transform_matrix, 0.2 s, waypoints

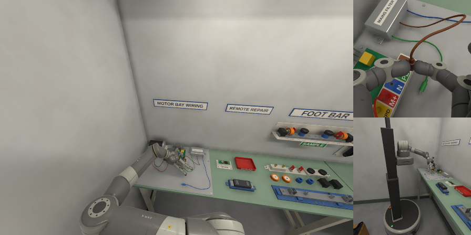R 562 25 937, 18 -71 -68, -98 -14 -11, 4, tips 0 -15 158, 30 94 176, 0 12 162, -30 106 172. Base. Camera 26 146 1741, 80 -10 -60, -12 -99 0
matrix: 0.020 -0.983 0.180 0.562 -0.688 -0.144 -0.711 0.025 0.725 -0.110 -0.680 0.937; gripper: 0.004; thumb: 0.000 -0.015 0.158; index: 0.030 0.094 0.176; middle: 0.000 0.012 0.162; ring: -0.030 0.106 0.172
base: 0.000 0.000 0.000

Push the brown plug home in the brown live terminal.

matrix: 0.092 -0.971 0.221 0.575 -0.556 -0.234 -0.797 0.015 0.826 -0.050 -0.562 0.929; gripper: 0.000; thumb: 0.000 0.007 0.143; index: 0.030 0.095 0.176; middle: 0.000 -0.022 0.134; ring: -0.030 0.108 0.170
